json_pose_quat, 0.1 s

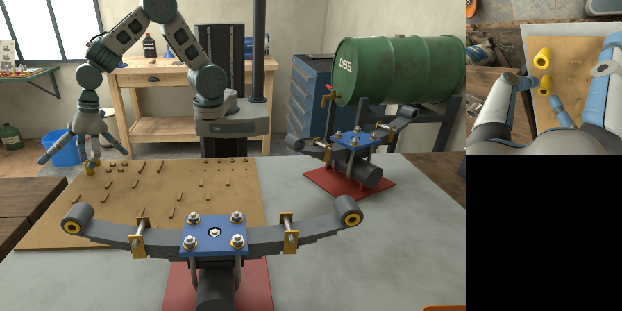R 412 -418 58, 18 -18 -97, 71 71 0, 36, tips 0 -27 157, 124 0 138, 0 28 157, -125 0 138. Base. Camera 1216 36 487, -89 1 -46, 2 100 -2
{"arm": {"position": [0.412, -0.418, 0.058], "rotation": [0.119, 0.381, 0.916, -0.049], "gripper": 0.036, "thumb": [0.000, -0.027, 0.157], "index": [0.124, 0.000, 0.138], "middle": [0.000, 0.028, 0.157], "ring": [-0.125, 0.000, 0.138]}, "base": [0.000, 0.000, 0.000]}

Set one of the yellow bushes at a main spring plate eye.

{"arm": {"position": [0.412, -0.418, 0.054], "rotation": [0.120, 0.381, 0.915, -0.050], "thumb": [0.000, -0.028, 0.157], "ring": [-0.124, 0.000, 0.138]}}
